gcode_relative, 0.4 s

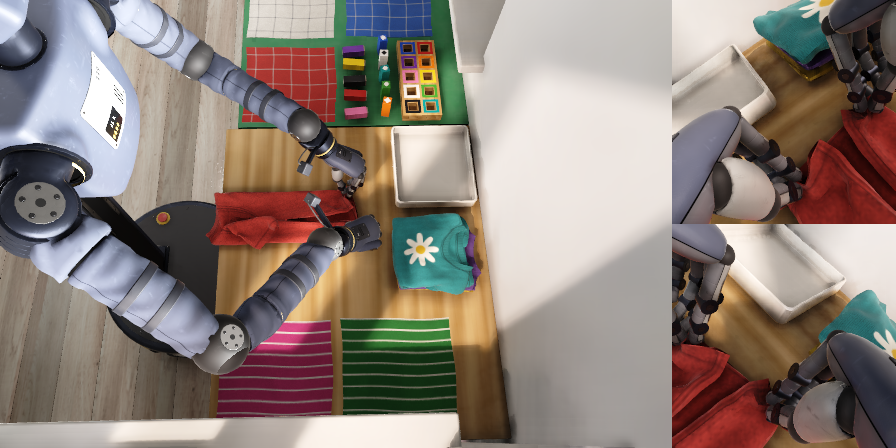R 563 -79 791, -5 20 -98, 92 40 4, 0, tips 15 39 125, 22 51 126, 3 51 125, -13 47 122, -28 49 110. L 544 34 790, 0 -21 -98, -98 18 -4, 0, tips 15 -38 125, 21 -51 126, 6 -46 125, -13 -47 121, -28 -49 109. Base. Camera 487 -534 1985, 2 37 -93, 100 -3 1

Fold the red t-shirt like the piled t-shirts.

T1 G91 G1 X1.9 Y0.5 Z32.3 A0.2 B-0.7 C-1.5 S0.4
T2 G91 G1 X3.4 Y0.1 Z29.1 A0.1 B-0.8 C-1.5 S0.6
